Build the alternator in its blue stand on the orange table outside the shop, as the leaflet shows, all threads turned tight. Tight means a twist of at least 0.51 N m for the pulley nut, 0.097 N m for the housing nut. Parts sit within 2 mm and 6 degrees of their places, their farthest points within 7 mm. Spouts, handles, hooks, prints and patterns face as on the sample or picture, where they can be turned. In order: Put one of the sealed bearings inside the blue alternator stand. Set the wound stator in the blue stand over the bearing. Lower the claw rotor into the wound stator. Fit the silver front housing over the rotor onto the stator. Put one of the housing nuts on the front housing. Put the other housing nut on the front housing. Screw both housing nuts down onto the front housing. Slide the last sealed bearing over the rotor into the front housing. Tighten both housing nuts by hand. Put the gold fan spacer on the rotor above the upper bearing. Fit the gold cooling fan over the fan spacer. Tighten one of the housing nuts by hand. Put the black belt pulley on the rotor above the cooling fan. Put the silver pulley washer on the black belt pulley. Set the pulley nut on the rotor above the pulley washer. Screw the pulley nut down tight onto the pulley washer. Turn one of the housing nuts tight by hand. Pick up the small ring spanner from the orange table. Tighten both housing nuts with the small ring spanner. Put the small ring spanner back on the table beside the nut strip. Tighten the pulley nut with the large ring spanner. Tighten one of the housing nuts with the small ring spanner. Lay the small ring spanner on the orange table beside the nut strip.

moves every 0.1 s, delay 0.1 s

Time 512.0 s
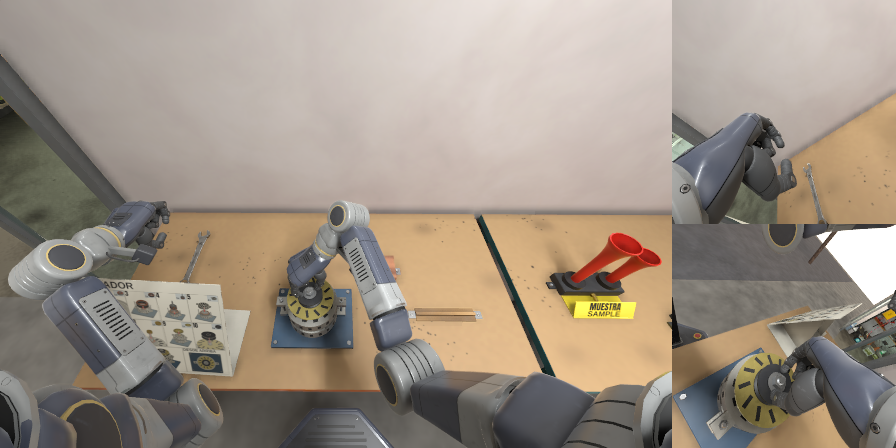C550 R484657326501600500414501449017t515525624i515569626m506544574r490540566l478539559e531623274 L404620345500591541500541409009t517470606i518436608m507456574r490460566l479461560e441633257 E500550

R501499498500450501500
R502499499500468500500
R502499499500488500500
hold
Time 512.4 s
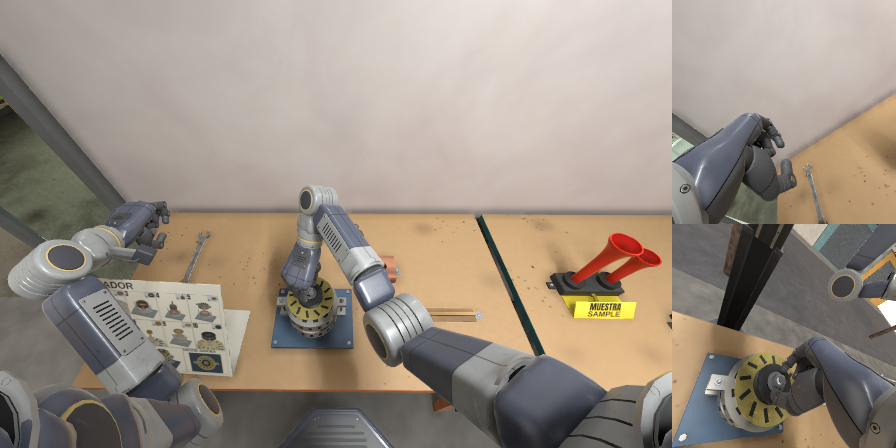C550 R484657326500600500464500407017t515525624i515569626m506544574r490540566l478539559e527613287 L404620345500591541500541409009t517470606i518436608m507456574r490460566l479461560e441633257 E500550

R501500498
hold
hold
hold
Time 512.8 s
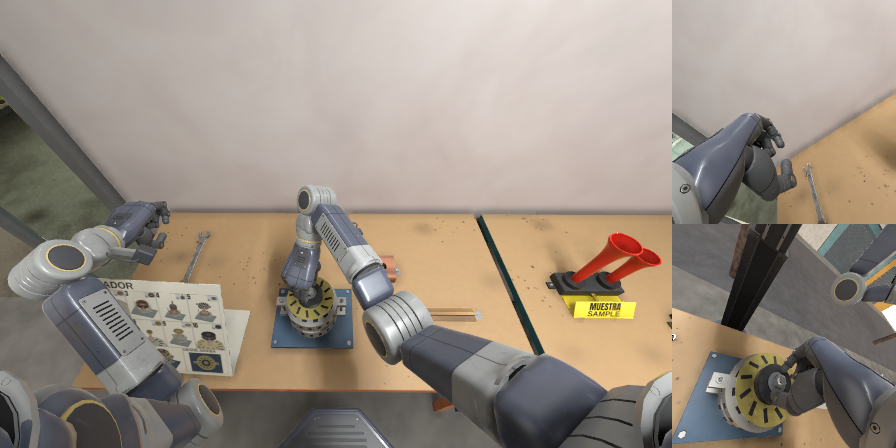C550 R484657326500600500466500406017t515525624i515569626m506544574r490540566l478539559e527613288 L404620345500591541500541409009t517470606i518436608m507456574r490460566l479461560e441633257 E500550

R500500499
hold
hold
R501499498t500502501i500496500
R502498498t500504501i500495500
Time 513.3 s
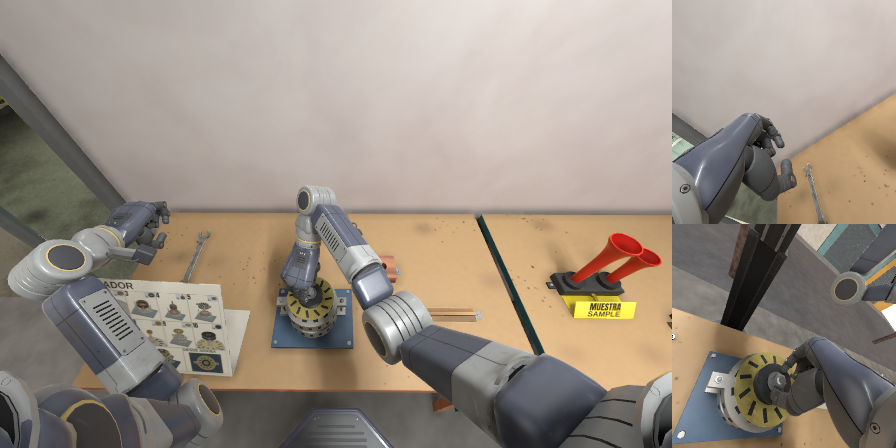C550 R484657326500600500466500406017t515525624i515569626m506544574r490540566l478539559e527612287 L404620345500591541500541409009t517470606i518436608m507456574r490460566l479461560e441633257 E500550

Rt500504500i500495500
R501499499500503500500t500506500i500494500
R501500499500519500500t499506500i500494500e501510489
R501500499500534500500t499500500i501494500
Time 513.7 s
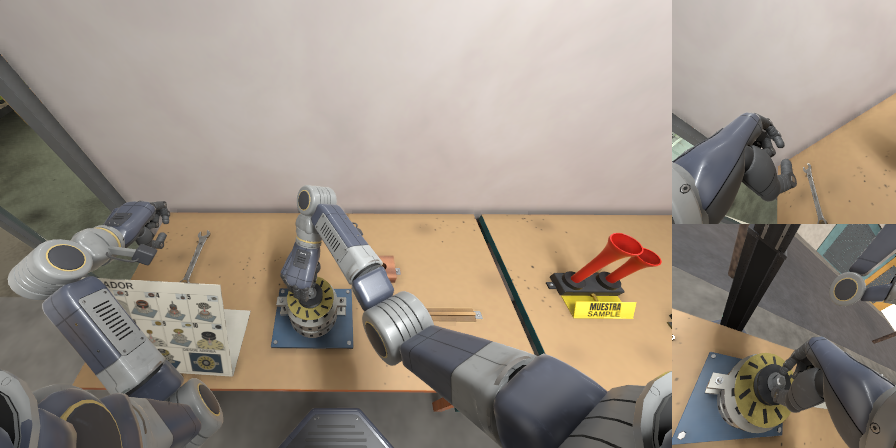C550 R484657325500600500464500407010t515529625i515563626m506544574r490540566l478539559e527613287 L404620345500591541500541409009t517470606i518436608m507456574r490460566l479461560e441633257 E500550

R502500498500526500500t502516495i503485495m500500499r500500499l500500499
Rt505532487i506471486m500500497r500500497l501500497
R501500499t507543477i508462476
Rt507542478m500500497r500500497l501501497
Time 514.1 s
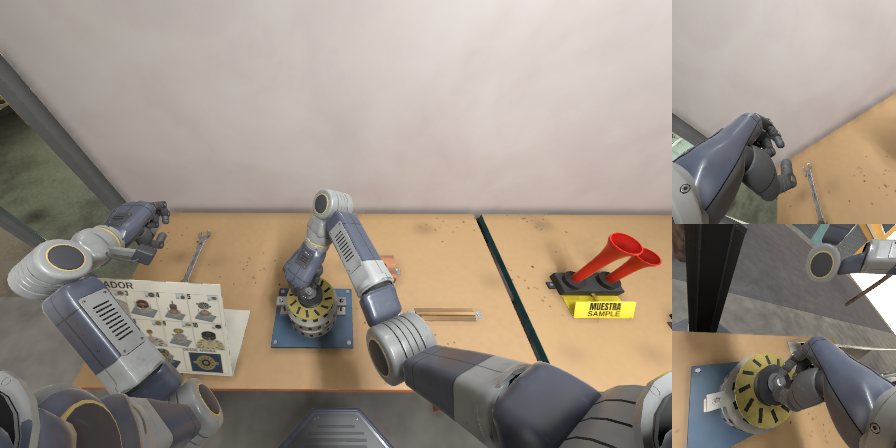C550 R484657325500600500436500423006t514530625i516559626m506544573r490540564l479539558e528618281 L404620345500591541500541409009t517470606i518436608m507456574r490460566l479461560e441633257 E500550

Rt507543478i508461477m500500497r500500497
Rt507542478m500500497l500500498
R500499499501513500500m500500497r500500497l500500498
R500500499501535500500
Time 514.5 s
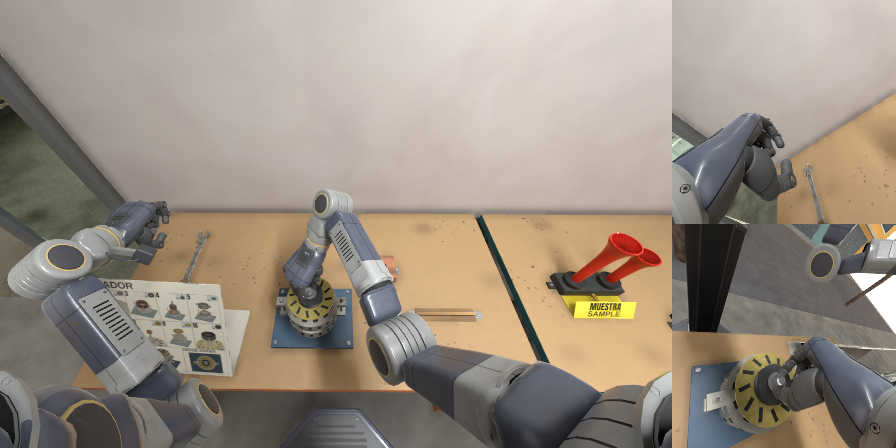C550 R484657325500600500436500423005t514532624i516560625m507544569r490540561l479540555e528618281 L404620345500591541500541409009t517470606i518436608m507456574r490460566l479461560e441633257 E500550

R501499499500538500500t508542478i508460476m500500497r500501497l500501498
R501499499500521501500
Rt513541478m500500497l500501498
Rt513542478i508461476r500501499
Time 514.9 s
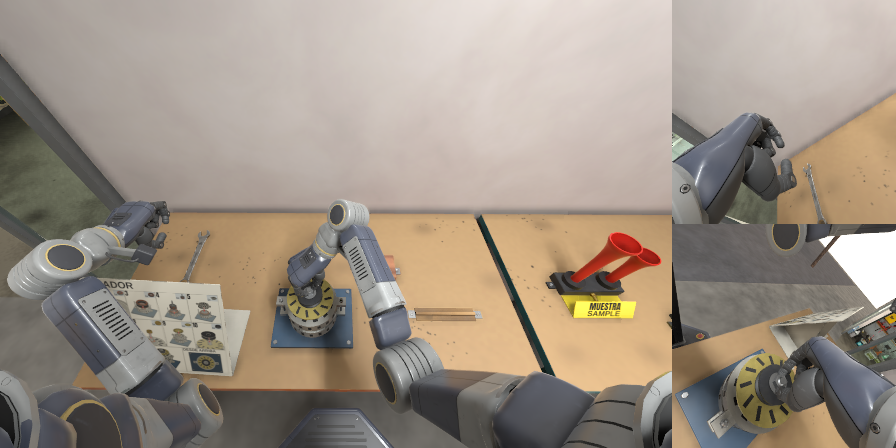C550 R484657326500600500411500455005t510532624i517560625m507544565r490541558l479541552e531624273 L404620345500591541500541409009t517470606i518436608m507456574r490460566l479461560e440633257 E500550

hold
Rt507523492i503478491
Rt499500500i500500501m500500501r500499501l500500501
R501499499500494500500t499499500i500502500
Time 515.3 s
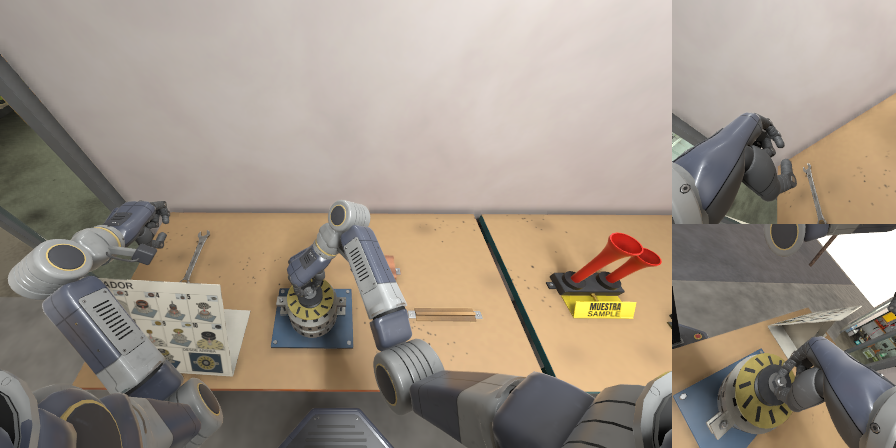C550 R484657325500600500410500456006t511531624i516560625m507544564r490542557l478541551e531624272 L404620345500591541500541409009t517470606i518436608m507456574r490460566l479461560e441633257 E500550

R501500500500483499500t500498500i501502500
R501500500500474499500t500498499i500503499
R501499499500471500500t502493499i500507499m500500502r500500502l500500501
R501499498500477501500t503494500i499509500l501498503
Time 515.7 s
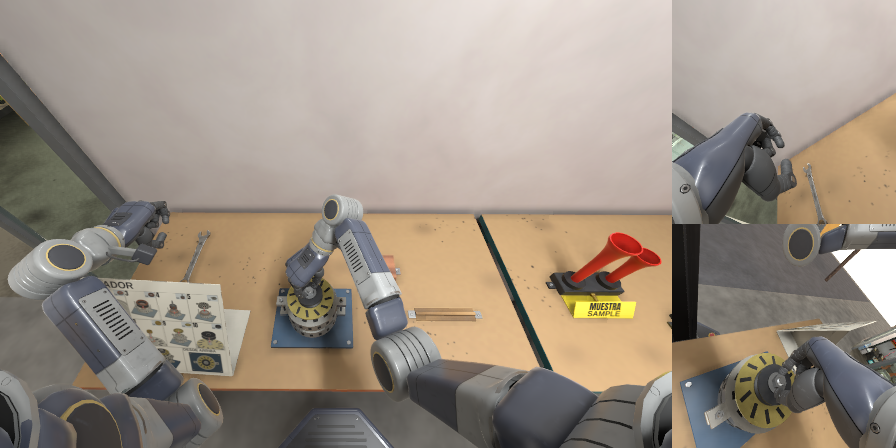C550 R484657326501600500422501437010t510528624i516563626m507544564r491541558l478541552e530621277 L404620345500591541500541409009t517470606i518436608m507456574r490460566l479461560e441633257 E500550

R501499498500489500500t503496500i499505500m500499507r499501504l500499502
Rt502499500i499502500m500499507r500500504l501498503
Rt502500500r500500504l501498503
Rr500500502
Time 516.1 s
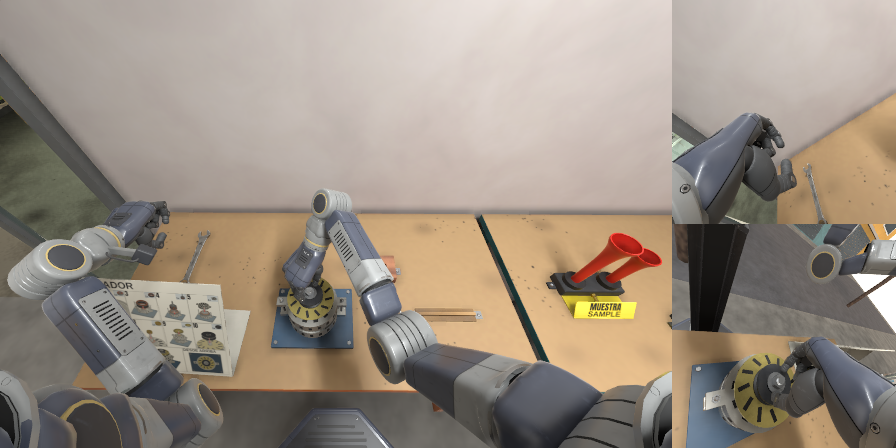C550 R484657325501600500437500422019t513523624i515570625m507543571r490541562l478540555e529618281 L404620345500591541500541409009t517470606i518436608m507456574r490460566l479461560e441633257 E500550

Rm500500502r500500502l500500502
R501498499r500500502
R501488499
R501478498l500501501
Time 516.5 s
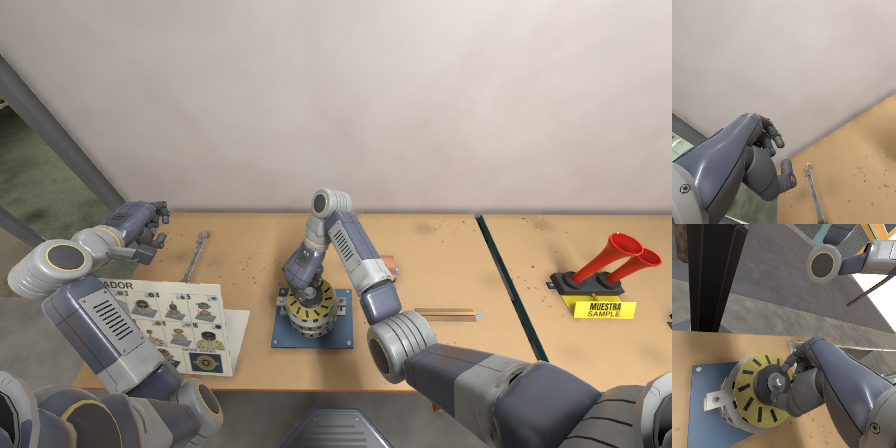C550 R484656325501600500437500422019t515523624i515571625m507543574r490541565l479538558e529618281 L404620345500591541500541409009t517470606i518436608m507456574r490460566l479461560e441633257 E500550

R501474499e502495507
R501476499l500500501e512496512
R502486499e512497510
R502496499
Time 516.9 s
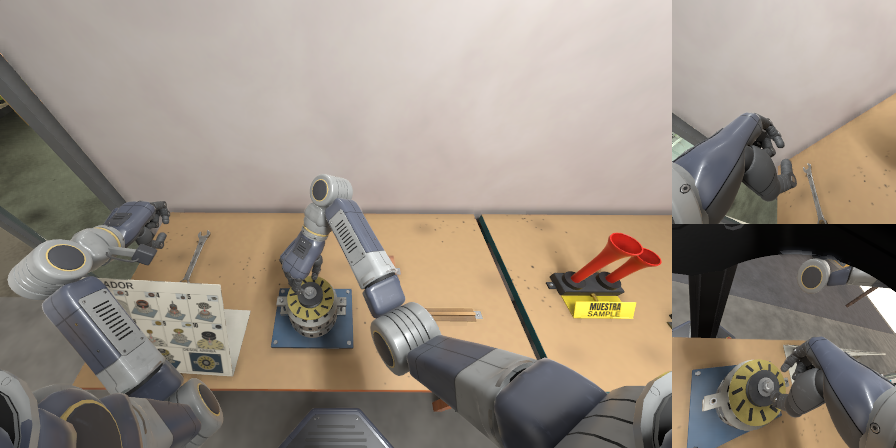C550 R484646326501600500437501422019t515523624i515571625m507543574r490541566l478539559e530617285 L404620345500591541500541409009t517470606i518436608m507456574r490460566l479461560e441633257 E500550

hold
hold
B499500500
B491502500
B477505500
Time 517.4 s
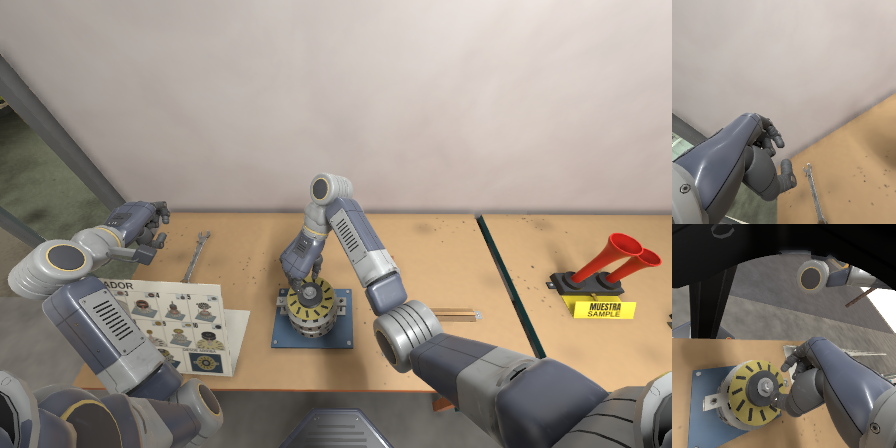C550 R484646325501600500437500422019t515523624i515571625m507543574r490541566l478539559e532617285 L404620345500591541500541409009t517470606i518436608m507456574r490460566l479461560e441633257 E500550

B466506500
B465506500
B475505500
hold
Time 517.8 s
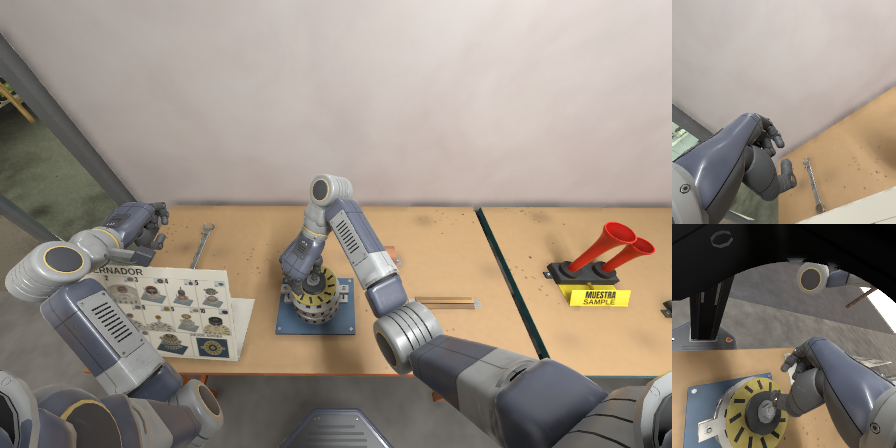C550 R484646324501600500437500422019t515523624i515571625m507543574r490541566l478539559e532617284 L404620344500591541500541409009t517470606i518436608m507456574r490460566l479461560e441633256 E500550

hold
hold
hold
hold
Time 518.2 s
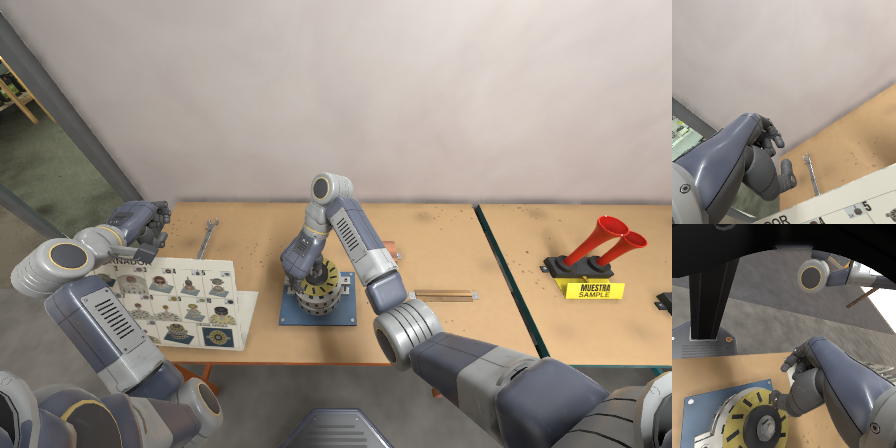C550 R484647326501600500437500422019t515523624i515571625m507543574r490541566l478539559e532616286 L404620346500591541500541409009t517470606i518436608m507456574r490460566l479461560e441633257 E500550

hold
hold
hold
hold
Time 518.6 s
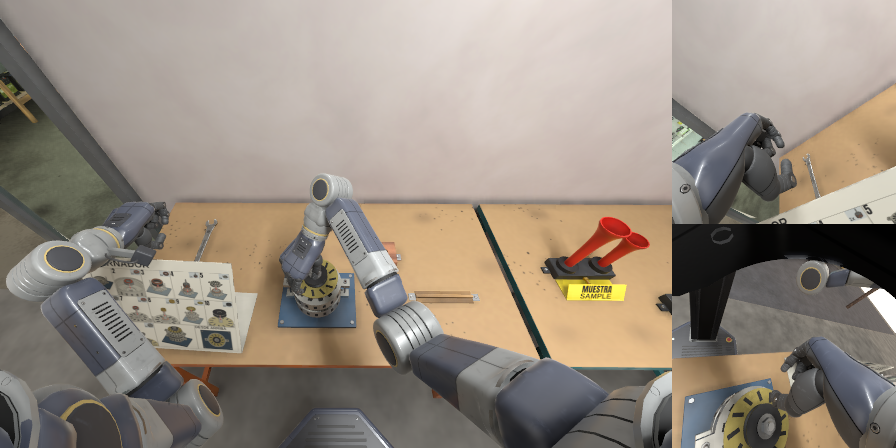C550 R484646325501600500437501422019t515523624i515571625m507543574r490541566l478539559e532617286 L404620345500591541500541409009t517470606i518436608m507456574r490460566l479461560e441633257 E500550

hold
R502501501504503501500
R502500499508506503500 L501498497
R502500498511508504500
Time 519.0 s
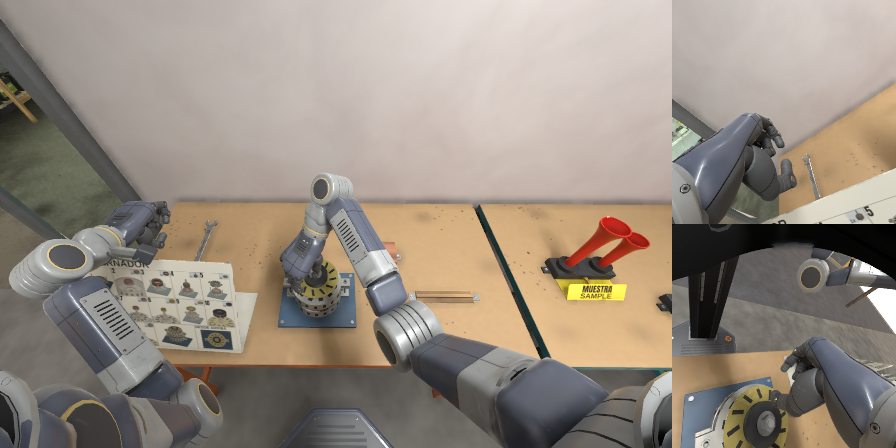C550 R484647325500600502436502423019t515523624i515571625m507543574r490541566l478539559e532617284 L404620345500591541500541409009t517470606i518436608m507456574r490460566l479461560e441633256 E500550

R503501500513510505500
R503503503515511505500
R503503504515511505500 L501500500
R503503504514510505500
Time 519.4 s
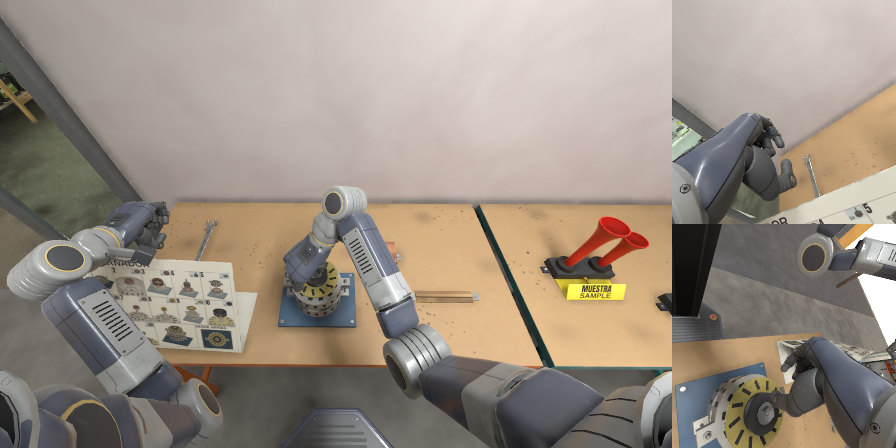C550 R485647328495598521425511435019t515523624i515571625m507543574r490541566l478539559e536624276 L404620345500591541500541409009t517470606i518436608m507456574r490460566l479461560e441633257 E500550

R503503503514510505500
R502503502515511505500
R502503502515511505500
R502503502515511505500
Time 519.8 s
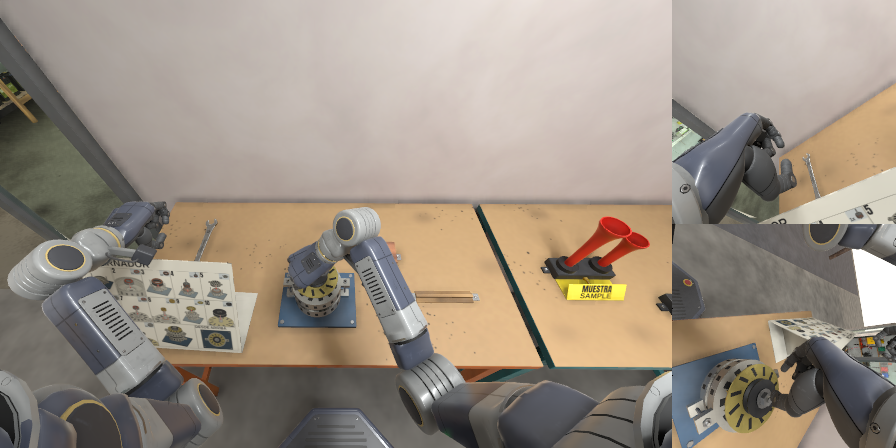C550 R485648330493590543415517450019t515523624i515571625m507543574r490541566l478539559e541630265 L404620345500591541500541409009t517470606i518436608m507456574r490460566l479461560e441633257 E500550

R502504503515510505500
R502504503515510505500
R502504504515511505500
R502504503515511506500
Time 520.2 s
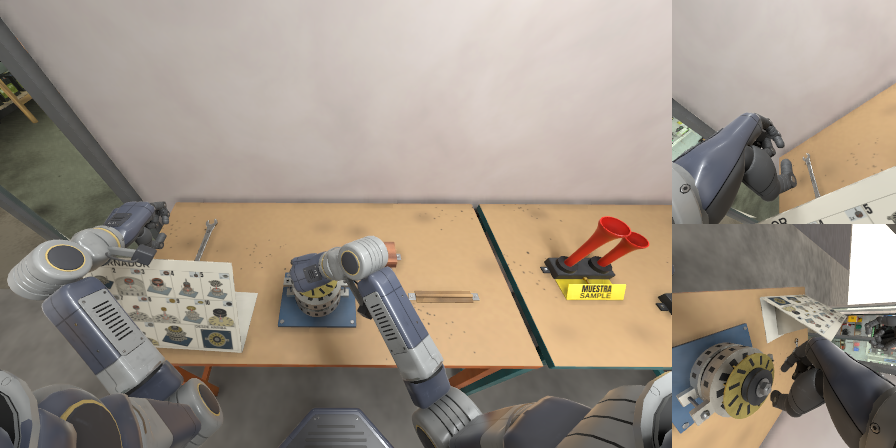C550 R486650333495578562407519469019t515523624i515571625m507543574r490541566l478539559e547634253 L404620345500591541500541409009t517470606i518436608m507456574r490460566l479461560e441633257 E500550

R501504503515510506500
R502504503515511505500
R502504504515511505500
R501504504515511505500
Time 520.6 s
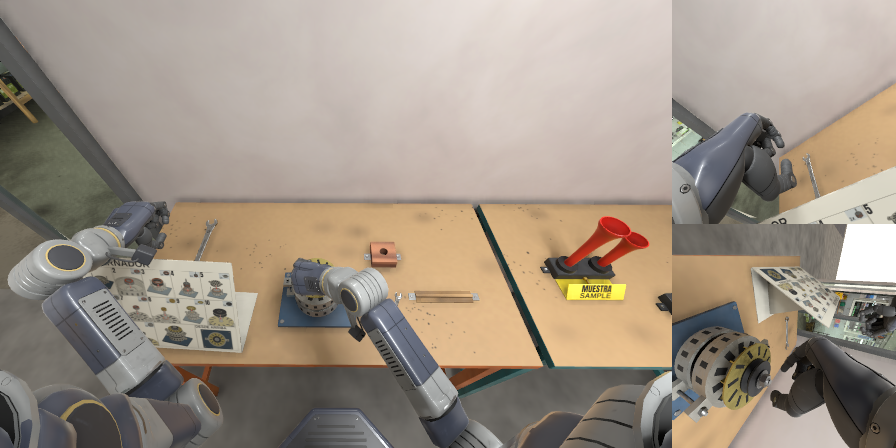C550 R486651335501563578402516489019t515523624i515571625m507543574r490541566l478539559e554635242 L404620345500591541500541409009t517470606i518436608m507456574r490460566l479461560e441633257 E500550

R501504504514511505500
R501503503514510505500
R500503502514509504500
R500503502513509504500
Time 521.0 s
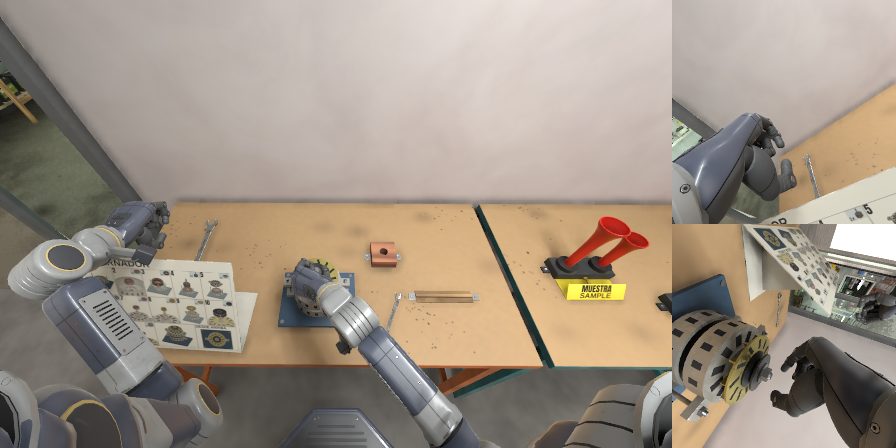C550 R487652338511546588401509508019t515523624i515571625m507543574r490541566l478539559e559634236 L404620345500591541500541409009t517470606i518436608m507456574r490460566l479461560e441633257 E500550

R501503502511508504500
R501505502509506504500
R500509502506503502500
R501512502503502501500
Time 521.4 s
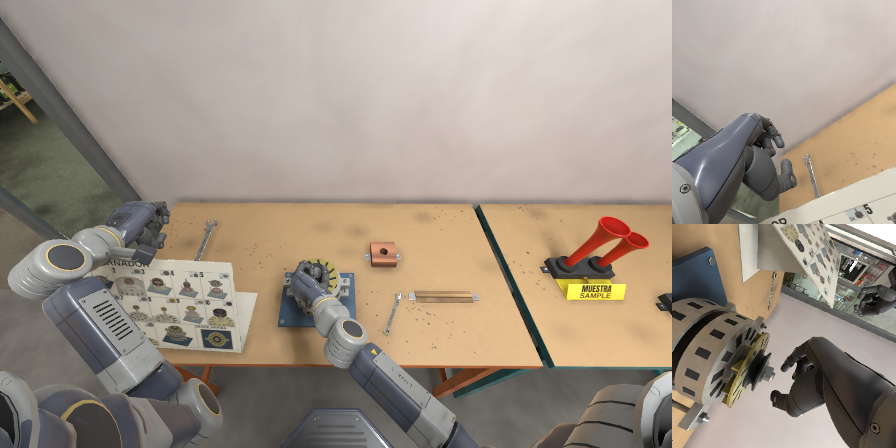C550 R487654339519532593402501520019t515523624i515571625m507543574r490541566l478539559e560634235 L404620345500591541500541409009t517470606i518436608m507456574r490460566l479461560e441633257 E500550

R501511501
R501508500
hold
hold
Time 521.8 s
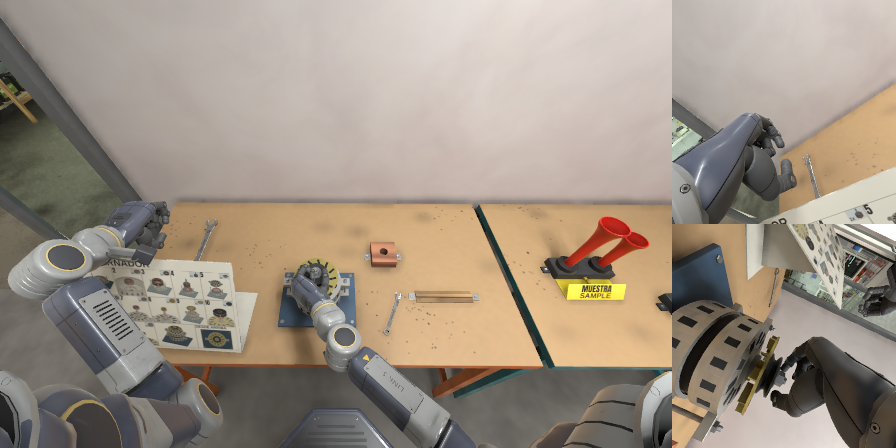C550 R487659340520529593402500521019t515523624i515571625m507543574r490541566l478539559e559634236 L404620345500591541500541409009t517470606i518436608m507456574r490460566l479461560e441633257 E500550

hold
hold
hold
R502499499
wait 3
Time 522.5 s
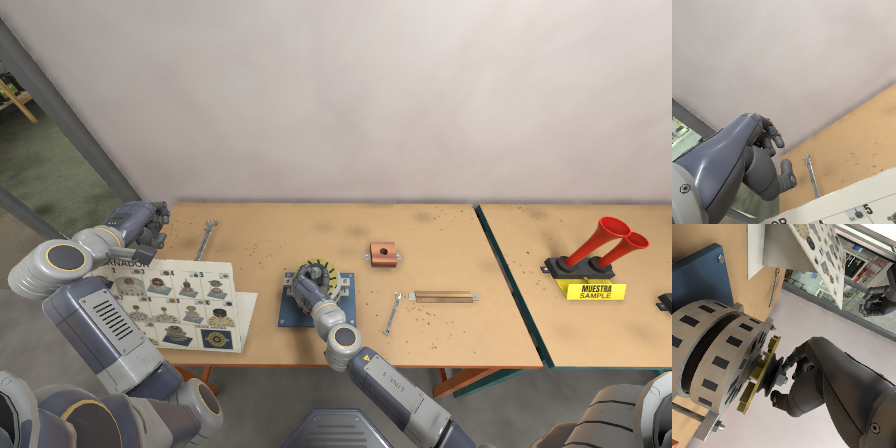C550 R487659340520529593402500521019t515523624i515571625m507543574r490541566l478539559e560634236 L404620345500591541500541409009t517470606i518436608m507456574r490460566l479461560e441633257 E500550

R500499497t500504500i500496500
R499499496
Ri500495500
R500500498t500503500i500495500
Ri500495500
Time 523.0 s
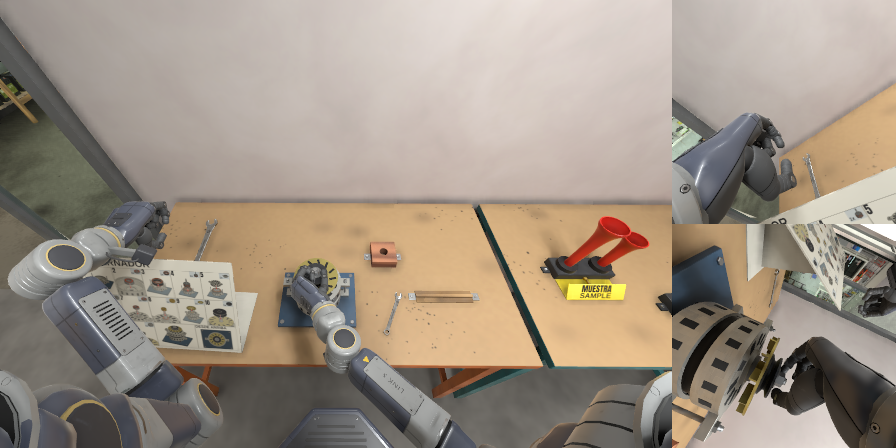C550 R487659339520529593402500521013t515526624i515567625m507543574r490541566l478539559e560634235 L404620345500591541500541409009t517470606i518436608m507456574r490460566l479461560e441633257 E500550

Rt500503500i500495500
R501499499t500503500i500495500
Rt500503501i500500499
Rt500504500i500501499
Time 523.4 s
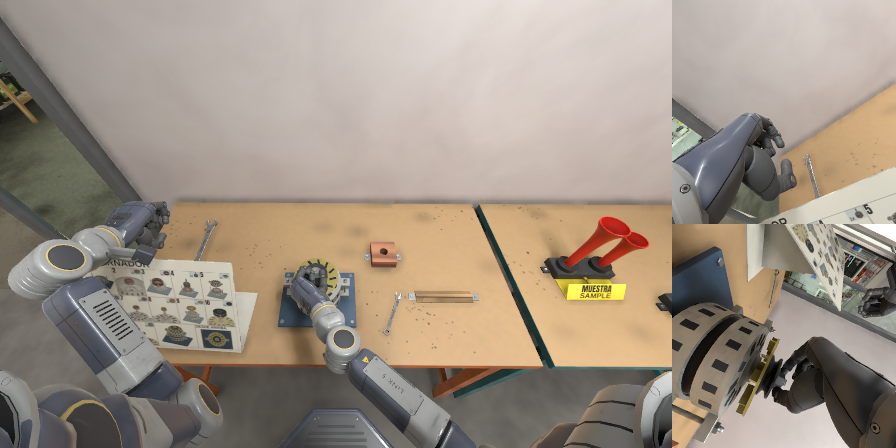C550 R487659339520529593402500521009t515529624i515563626m507543574r490541566l478539559e560634235 L404620345500591541500541409009t517470606i518436608m507456574r490460566l479461560e441633257 E500550

Rt502514496i503483495m500500499r500500499l501501499
Rt503528488i506468486m500500497r500500497l501501498
Rt505538479i509458476l501500497
Rt505538480m500500497r500500497l500500497
